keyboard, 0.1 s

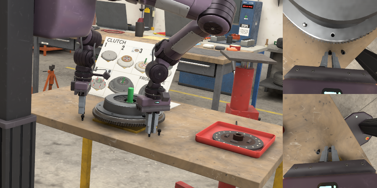R 74 467 1354, 0 100 0, -89 0 -45, 10. L -191 468 1522, 0 100 0, -2 0 -100, 12. Base. Camera 1296, 2 24 97, 100 -9 0

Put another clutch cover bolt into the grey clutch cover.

R> r5 x10 L> r2 x12
